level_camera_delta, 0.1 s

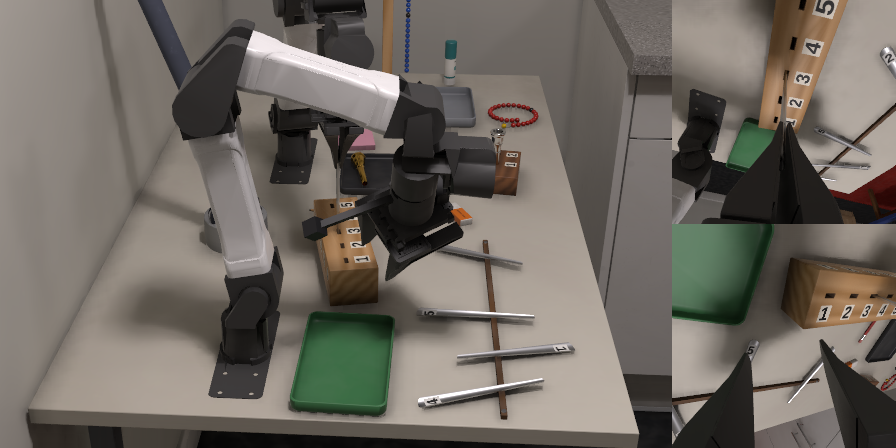R 50 701 1178, -1 87 49, -48 -44 76, 60. L -3 642 1352, 2 98 -22, 99 0 12, 4. Camera 815, 0 48 88, 100 1 0

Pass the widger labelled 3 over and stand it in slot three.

R500500500500500500500 L500515498502500500496
